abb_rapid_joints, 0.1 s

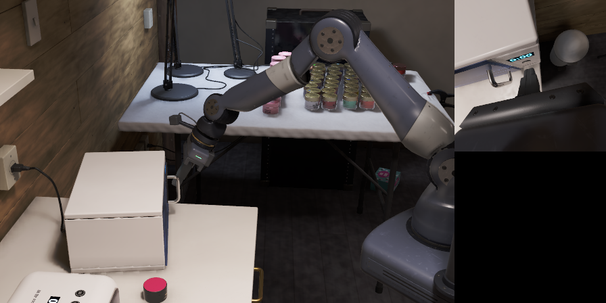R joints -25 55 68 27 33 -49, 620 323 75, 29 41 -86, 81 -59 0, 0. Torso joints 446. Camera -453 1071 764, 69 -59 -42, -65 -76 1
MoveAbsJ [-25.0,54.6,68.3,27.0,33.2,-48.7], vmax, fine, tool0;
g_MoveTo 0.0;
Set_torso [446.2];

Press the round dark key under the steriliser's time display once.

MoveAbsJ [-25.3,55.5,66.6,26.3,33.6,-47.7], vmax, fine, tool0;
g_MoveTo 0.3;
